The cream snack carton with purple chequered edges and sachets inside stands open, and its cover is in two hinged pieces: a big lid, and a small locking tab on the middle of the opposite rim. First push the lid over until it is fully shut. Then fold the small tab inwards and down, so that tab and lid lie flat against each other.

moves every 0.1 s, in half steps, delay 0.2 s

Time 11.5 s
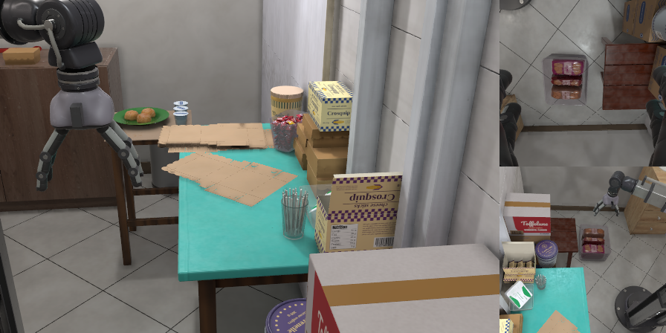C524 R437598440500600500599500511126t518426647i518574647m482574647r482426647e414537450

hold
R510500503501504498500
R526500505501510496500
R553500510502518491500
R576498515504526485500
R598496519506534479500
R613494523507538478500
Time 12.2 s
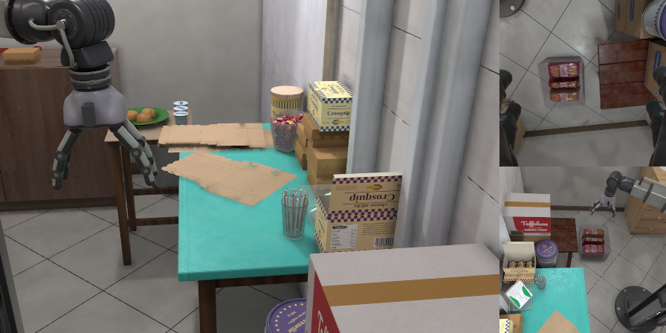C524 R445598442505600501600495502126t518426647i518574647m482574647r482426647e418537451

R623492523510542477500
R631490527514544475500
R629486525517544475500
R625484524518542476500
R623482526518542476500
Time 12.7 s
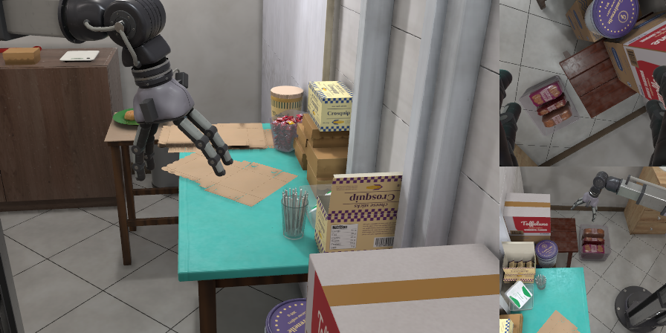C524 R477596448526597504591477465126t518426647i518574647m482574647r482426647e435537453

R622480525520540477500
R622478525523540477500
R622474525525540477500
R619472525525538477500
R619470525527536478500
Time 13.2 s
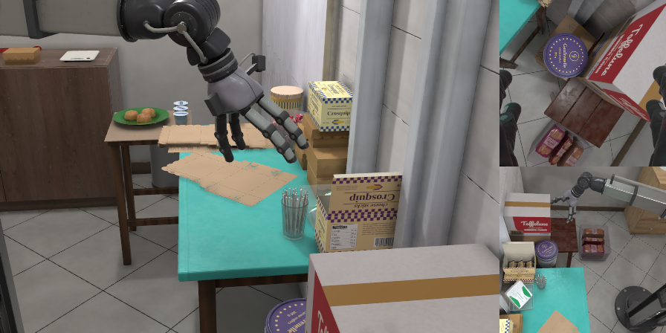C524 R510591455547588507565472429126t518426647i518574647m482574647r482426647e456537457

R616470523529536479500
R617468524531536479500
R615466524533532480500
R606464523533530480500
R592466517529526482500
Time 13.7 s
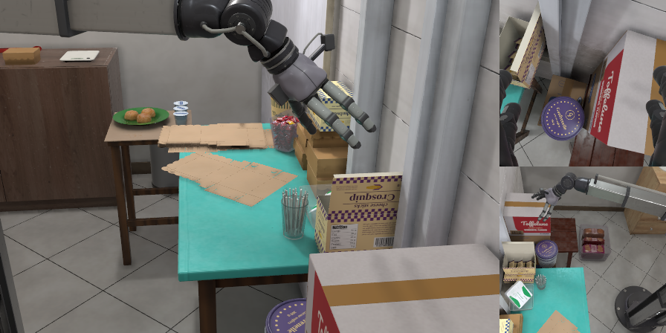C524 R542583462565575510533484407126t518426647i518574647m482574647r482426647e476537460

R573472516524520485500
R556478512518514489500
R537484508513510492500
R519490505506506495500
R509496502
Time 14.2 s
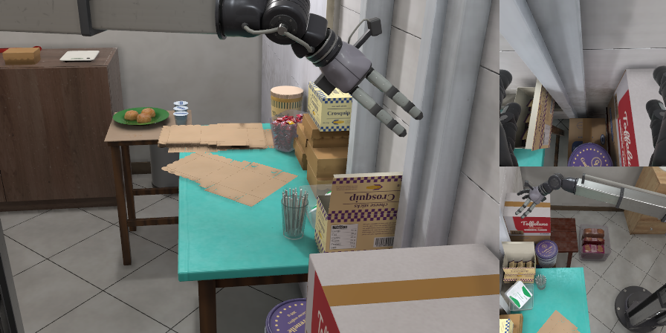C524 R563576466576563512513503401126t518426647i518574647m482574647r482426647e491537463

hold
R498500499
hold
hold
hold
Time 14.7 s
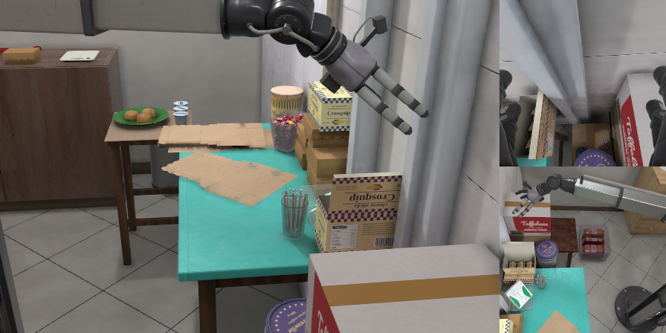C524 R565575466578562512511505401126t518426647i518574647m482574647r482426647e493537464

R500506500e501506498
R500516500e501516498
R500530500e501528498
R502540501e501538498
R500550500e503544500
R500556500e506544499
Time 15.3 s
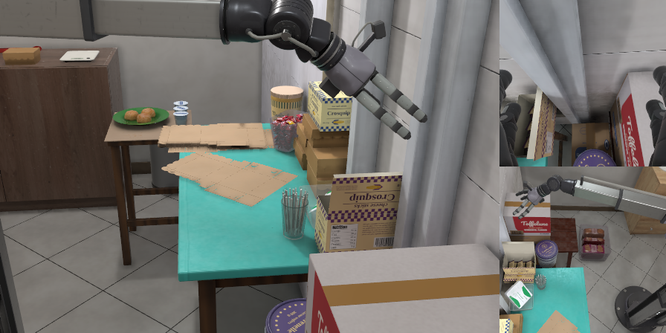C524 R565578466578562512511505401126t518426647i518574647m482574647r482426647e492540464

R500558500e506546499
R500554500e503546500
R500554500e503546500
R500552500e501544498
R500550500e501544498
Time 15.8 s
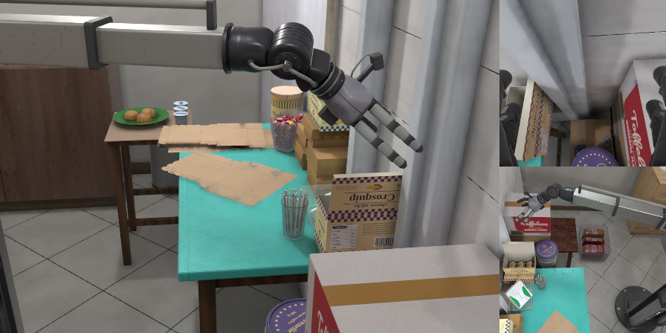C524 R565591466577563512511505401126t518426647i518574647m482574647r482426647e493552464

R500552500e501544498
R500552500e501546498
R500552500e501546498
R500552500e501546498
R500552500e503546500
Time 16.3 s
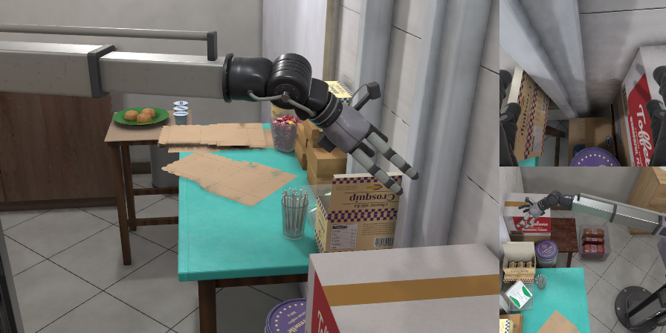C524 R565604466576563512511505401126t518426647i518574647m482574647r482426647e493565464

R500552500e501544498
R500552500e501546498
R500552500e501546498
R500550500e501544498
R500544500e498546499
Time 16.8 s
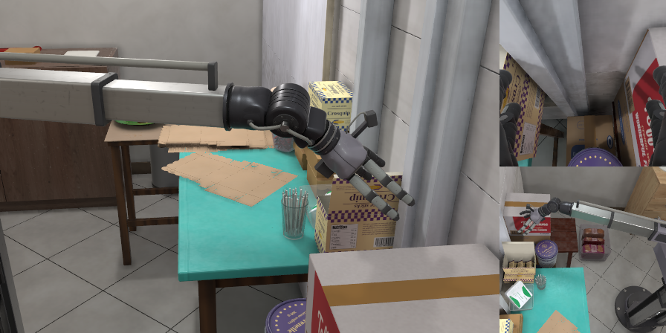C524 R565616466577563512511505401126t518426647i518574647m482574647r482426647e493577464

R500534500e497540498
R500522500501500498500e498524499
hold
hold
R500498503
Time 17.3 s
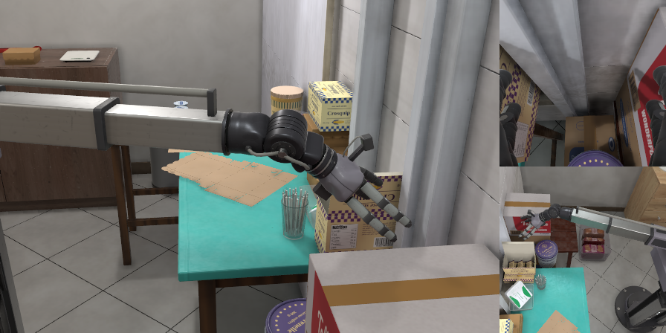C524 R565626466578562512511505401126t518426647i518574647m482574647r482426647e492588464

R498500519
R495500539500502500500
R491500561
R491502578
R491504581497500500500
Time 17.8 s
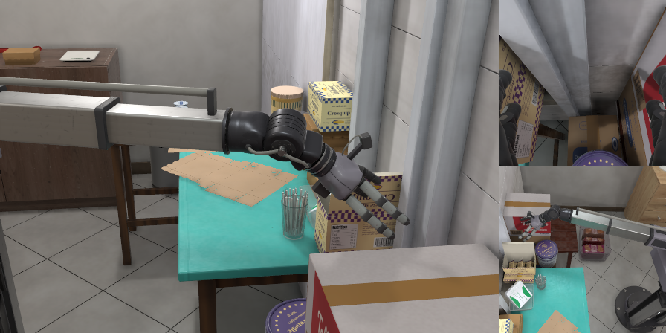C524 R564626470578562512511505401126t518426647i518574647m482574647r482426647e492588467

R493506575495500504500
R496516568496498509500
R503526562497498518500
R506536552496500522500
R507538543495500526500
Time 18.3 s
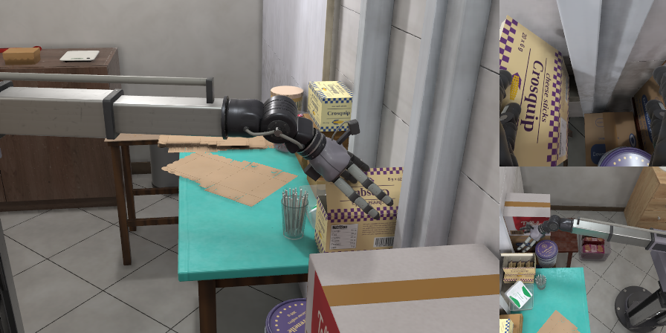C524 R562628489576565510511503401126t518426647i518574647m482574647r482426647e491588485

R507540533494500531500
R509540527496500532500
R508536516497500530500
R504528508498498526500
R502518504499498517500
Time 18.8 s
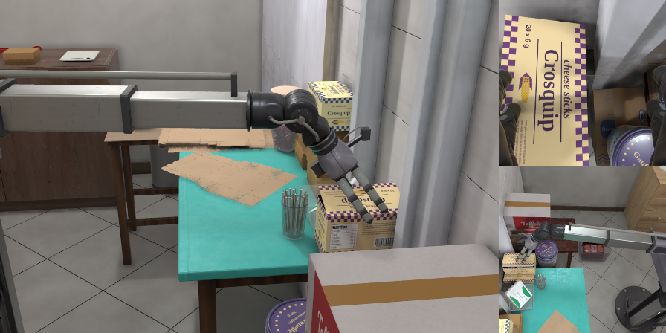C524 R564638500558581507510501401126t518426647i518574647m482574647r482426647e503588497

R503506502504500508500
R504496505510500500500
R506490509516500495500
R510490520521500496500
R513496530519500502500
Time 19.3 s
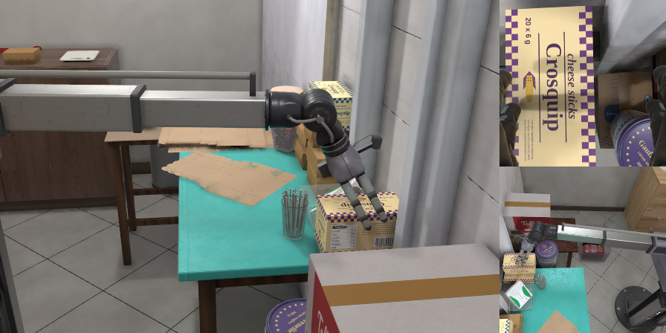C524 R564642502547588509511505401126t518426647i518574647m482574647r482426647e510588497

R515504537511500508500
R517510538503498512500
R514518528498496519500
R509522517497496523500
R504514508499498517500
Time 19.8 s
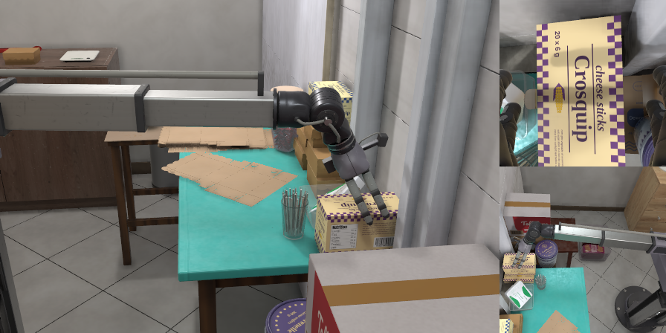C524 R568642510544588520510517402126t518426647i518574647m482574647r482426647e515588498

R502504501500498507500
R498500499
hold
hold
hold
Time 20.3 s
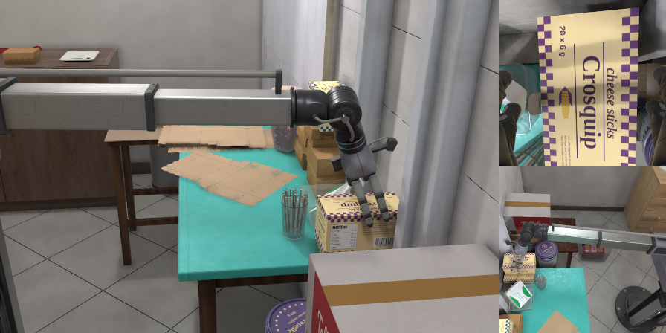C524 R568645512533592520511517402126t518426647i518574647m482574647r482426647e523588500

R500498500t500505500i500495500m500495500r500505500
R500498500500502497500t500511500i500489500m500489500r500511500
R501498496501502496500t500511500i500489500m500489500r500511500
R502498491t500509499i500489499m500489499r500511499
R501500488t500506500i500496500m500496500r500498500
R502498491t500505500i500496500m500502500r500497500
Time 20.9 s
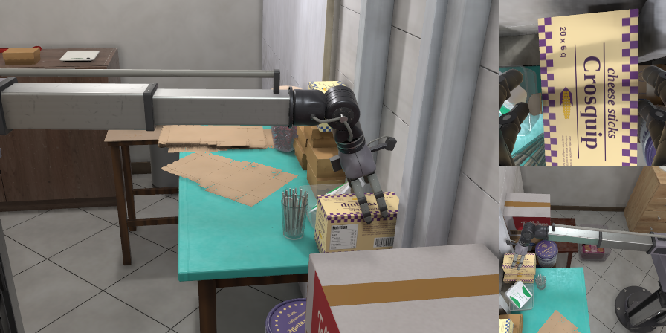C524 R568644512535592520510517402109t518438647i518562647m482563647r482436647e522588500

R500500493500500497500t500495501i500497501m500496501r500505501
R500500493t500499501i500489501m500488501r500516501
R500500497500500500500t500506501i500483500m500480501r500523501
R501500498t500511501i500482500m500480501r500522501
R501502498499500504500t500511500i500485499m500480499r500519499
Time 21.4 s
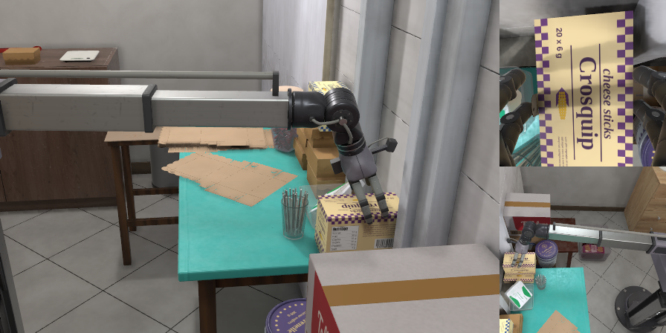C524 R569644509536591520510517402096t518440648i518552648m482556647r482443647e521588498

R501504498500498507500t500498499i500513500m500508499r500490499
R503508500499498512500i500517500m500515499r500484499
R504510498499498512500t500495499i500516499m500516499r500483499
R503506500498498509500m500506499r500494499
Rm500501499
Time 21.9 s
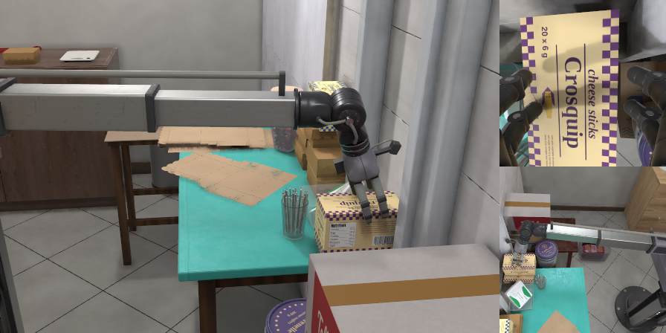C524 R569645509530593520510517402091t518445647i518552648m482553647r482447647e524588497

R500500500m500499500
hold
hold
hold
hold
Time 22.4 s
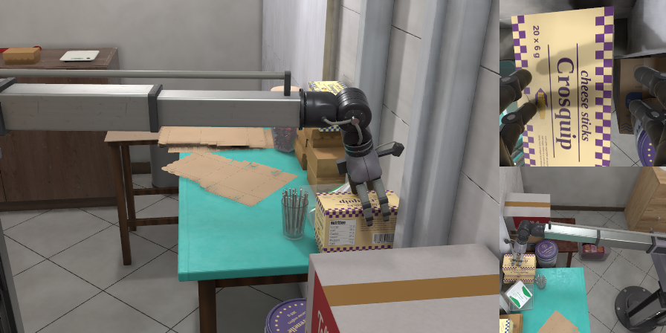C524 R569646509527594520511517402095t518445647i518556647m482556647r482443646e527588497

R496492499498504486500t500498500i500502500m500502500r500499500
R493482500499506472500t500492500i500507500m500507500r500492500
R486474499498506466500t500487500i500513500m500513500r500487500
R487470498498506466500t500487500i500516500m500516500r500484500
R481466498499506464500r500490500
R473462499499504464500t500494500
R461460498498504466500
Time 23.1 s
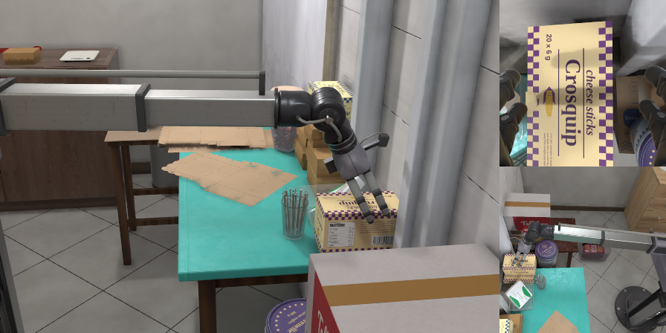C524 R568641508548586517510514401121t518432647i518569647m482569647r482430646e513588498

R451460495499504469500
R442462494498502473500
R436464494498502476500
R440470497497502480500
R447476497497502485500
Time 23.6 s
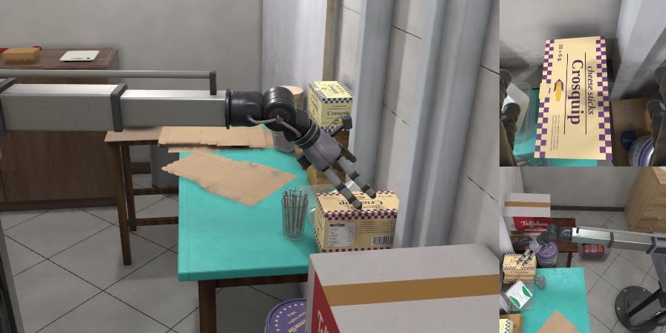C524 R557630507571569514510510401126t518426647i518574647m482574647r482426646e488588499

R458484496497500490500
R472490497499500494500
R487496498
R494498501
hold
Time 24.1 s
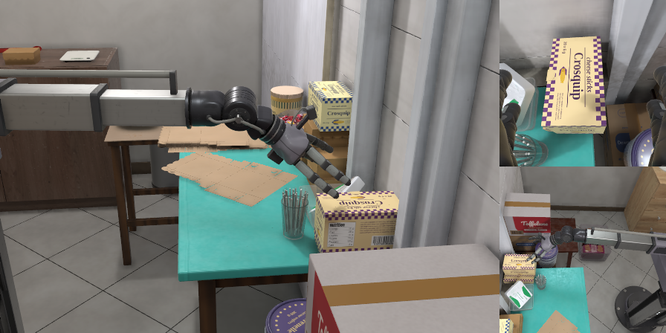C524 R545624506580559512510507401126t518426647i518574647m482574647r482426646e471588499

R500500500
hold
hold
hold
hold
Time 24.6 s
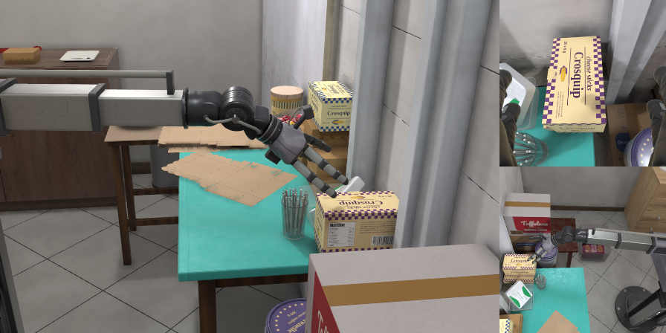C524 R544624506580559512510507401126t518426647i518574647m482574647r482426646e470588499

hold
hold
hold
hold
hold
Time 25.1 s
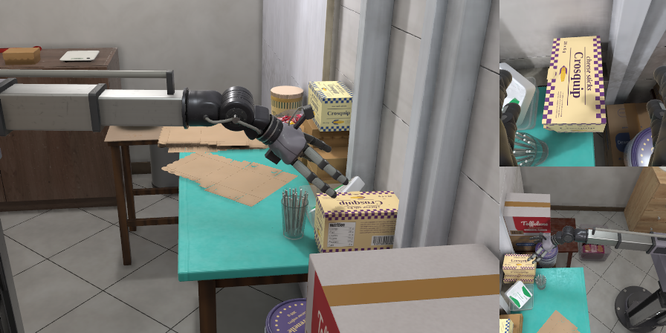C524 R544624506580559512510507401126t518426647i518574647m482574647r482426646e470588499

done
